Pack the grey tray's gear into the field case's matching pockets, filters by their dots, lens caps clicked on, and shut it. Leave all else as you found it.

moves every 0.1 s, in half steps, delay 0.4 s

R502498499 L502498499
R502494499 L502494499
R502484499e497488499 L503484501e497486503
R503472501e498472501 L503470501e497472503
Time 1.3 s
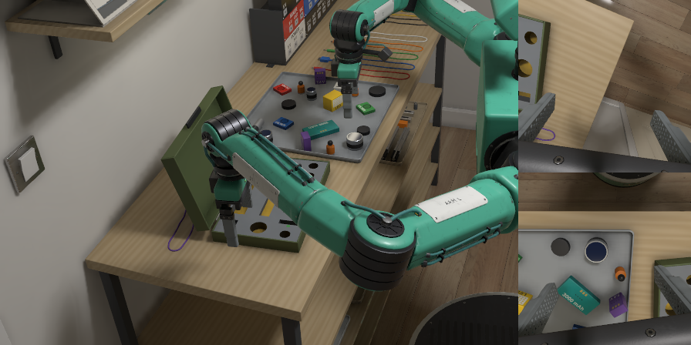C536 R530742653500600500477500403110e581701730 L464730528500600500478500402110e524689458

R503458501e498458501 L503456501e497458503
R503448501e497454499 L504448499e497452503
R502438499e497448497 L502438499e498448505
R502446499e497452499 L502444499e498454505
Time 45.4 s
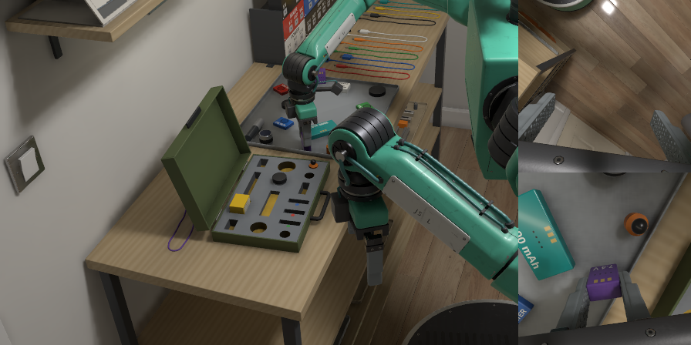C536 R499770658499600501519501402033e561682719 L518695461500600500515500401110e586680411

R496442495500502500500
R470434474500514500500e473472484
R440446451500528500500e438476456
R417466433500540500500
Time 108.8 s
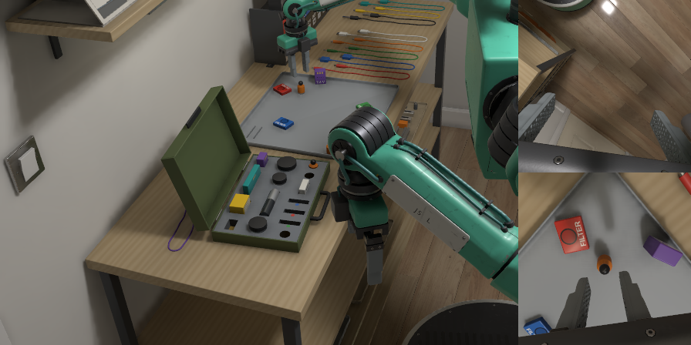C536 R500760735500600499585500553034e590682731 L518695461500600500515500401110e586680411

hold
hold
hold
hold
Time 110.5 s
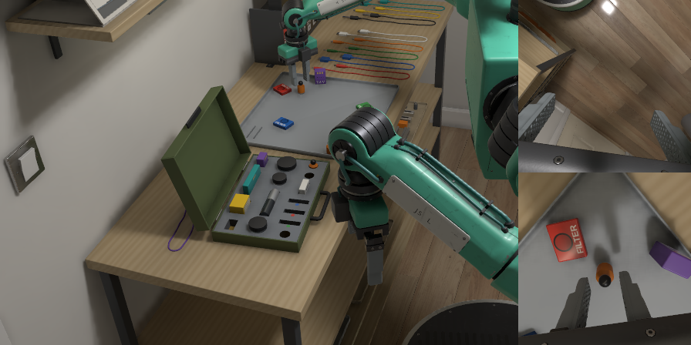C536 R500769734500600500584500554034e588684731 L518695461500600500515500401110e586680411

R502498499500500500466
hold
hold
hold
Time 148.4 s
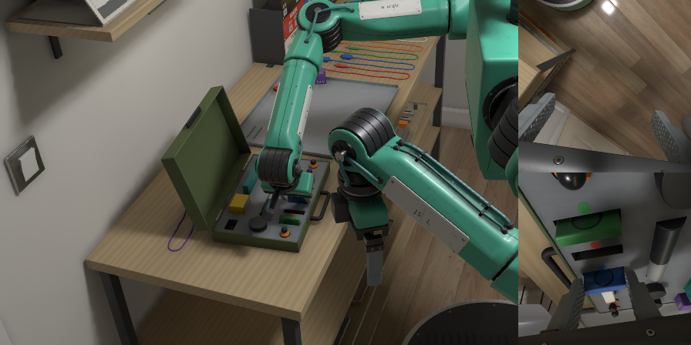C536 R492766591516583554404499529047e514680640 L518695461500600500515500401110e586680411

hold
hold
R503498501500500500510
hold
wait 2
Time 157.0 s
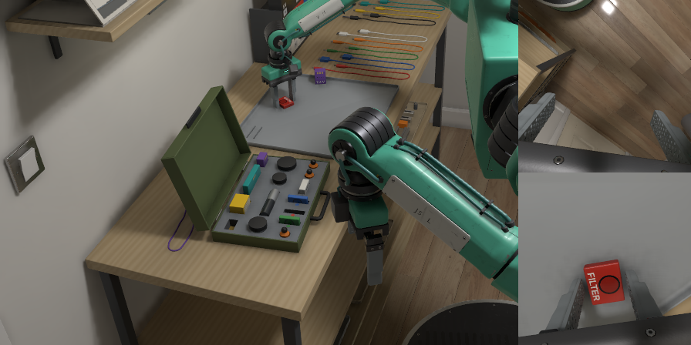C536 R486776719500600500416500446048e570679724 L518695461500600500515500401110e586680411

R497496497530566507500e469504485
R497498499529566503500
R499498498530566500500
R500498500530566496500
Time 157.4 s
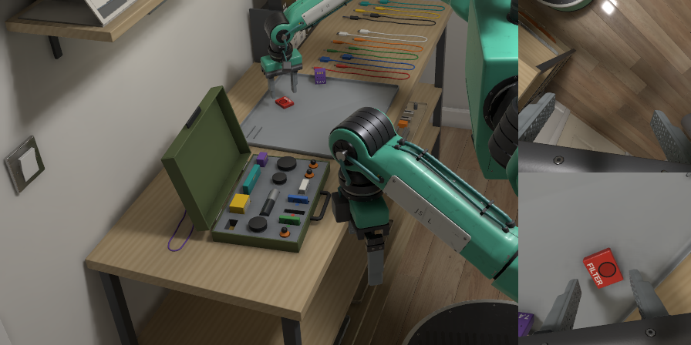C536 R486767719497599513404500473060e572674725 L519695461500600500515500401110e586680411

R500498500529566492500
R500498500528566488500
R499498498527564486500
R499498498524560485500
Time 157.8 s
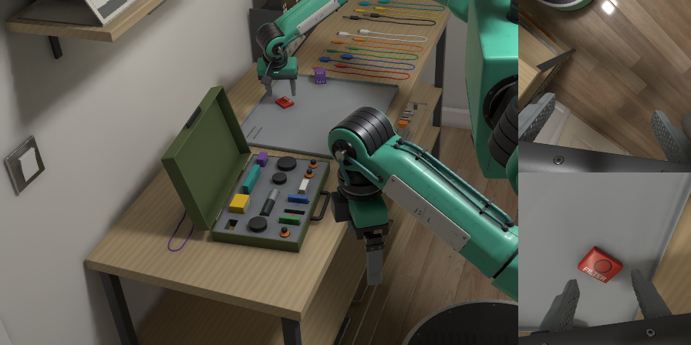C536 R485767719507594533402500521060e564674721 L518695461500600500515500401110e586679411

R499498498520552485500
R499498498512540487500
R502498499507530491500
R503504501506520494500
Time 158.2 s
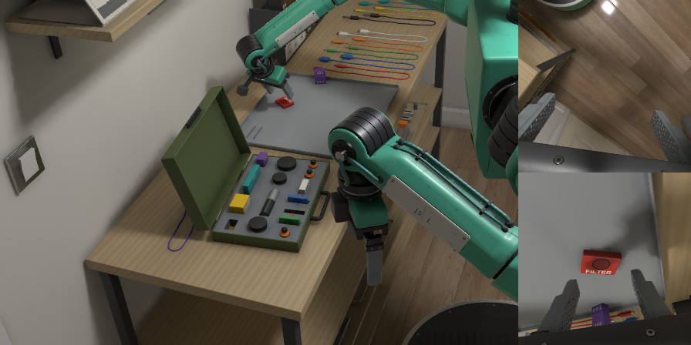C536 R485767719534585541422500563060e550677711 L518695461500600500515500401110e586679411

R503510501505512496500
hold
R502502499500502500500
hold
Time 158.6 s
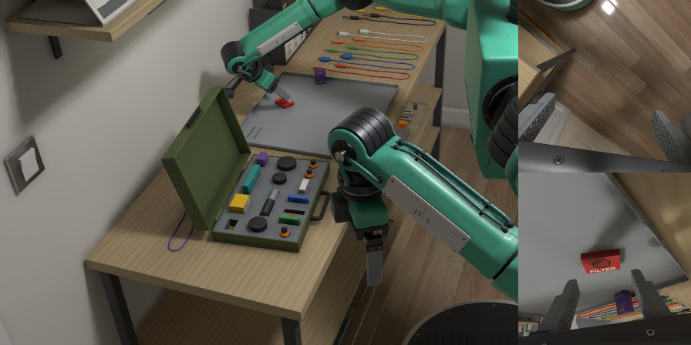C536 R484767718552578536443500582060e540682702 L518695461500600500515500401110e586679411

hold
R501498502
hold
R503506501
R505520502
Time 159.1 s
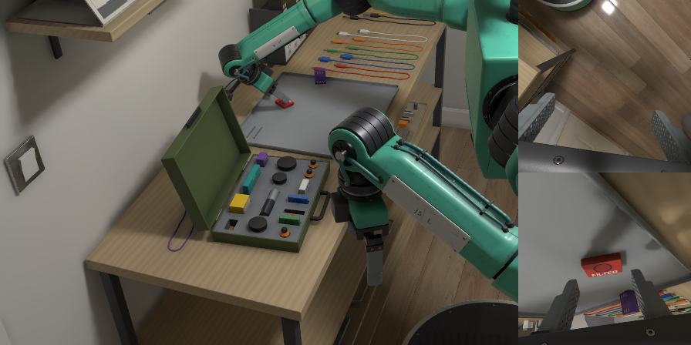C536 R484769718554577534446500584060e538685699 L518695461500600500515500401110e586679411

R505528502
R504526501
R502516499
hold
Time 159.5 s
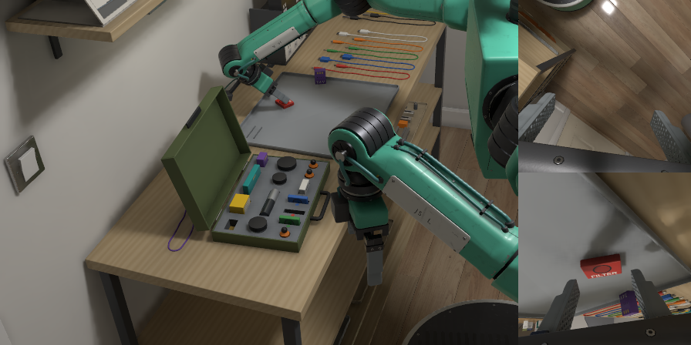C536 R484770718554577534446500584060e538685699 L518695461500600500515500401110e586679411

R503500501
R503498501500498500460
R503498501500500500460
R503498501500500500460
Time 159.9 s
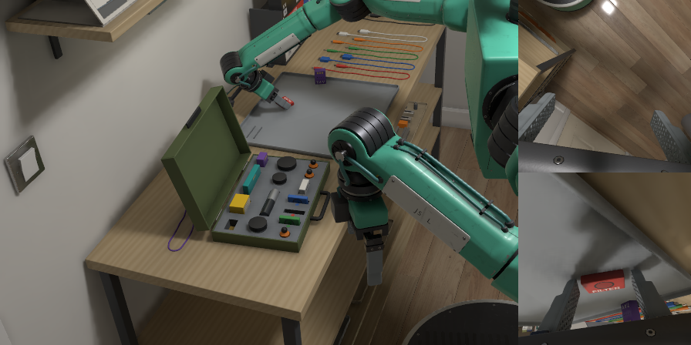C536 R485775718554577535446500584060e538689698 L518695461500600500515500401110e586679411

R503498501500500500490
R503498501500500500490
R502498499500500500490
hold
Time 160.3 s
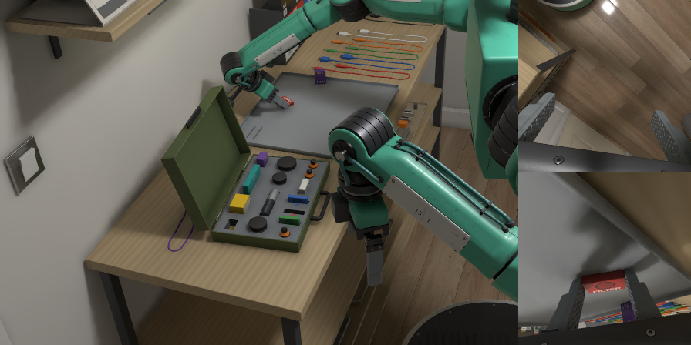C536 R485775718554576535446500584047e537689698 L518695461500600500515500401110e586679411

hold
hold
hold
hold
R503468497
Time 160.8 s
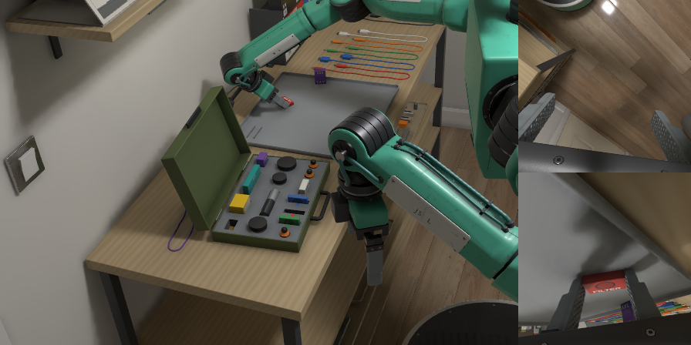C536 R485775718554576535446500584047e537689698 L518695461500600500515500401110e586679411

R504436486499498503500
R505418454494496508500
R510420418488492515500e526430533 Le495498498
R509434391484490520500
R508452378479486526500
R510472371474484530500
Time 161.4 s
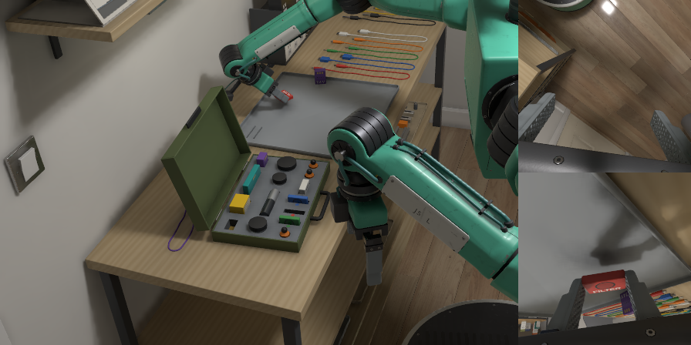C536 R485767716553577535445500583047e539684700 L518695461500600500515500401110e586679411

R510482371469482532500
R510490371465480533500
R508496372463478534500e527502522
R510500371459478533500e524512521
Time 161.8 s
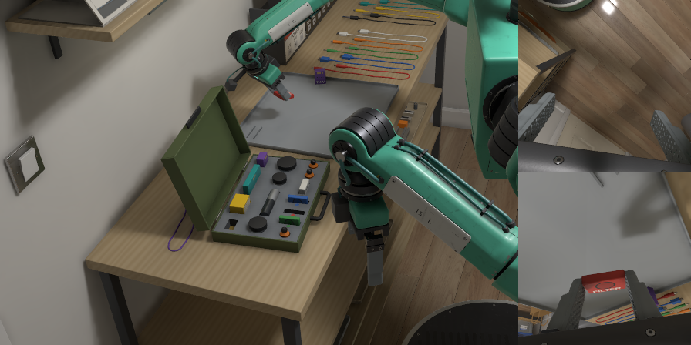C536 R486754693535589530437499578047e546672707 L518695461500600500515500401110e586679411

R508500372456478532500e521518518
R508500372456476532500e515524514
R508500372456476530500e512532511
R510500370453476529500e507538508
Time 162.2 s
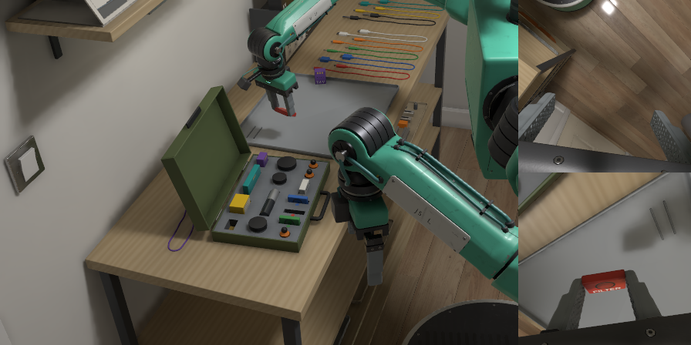C536 R487752667509599511427499568047e553670713 L519695461500600500515500401110e586680411

R510502370452478527500e500544500
R507498368452478525500e491544493
R509502368452478521500e481554483
R508500364455480518500e472558474
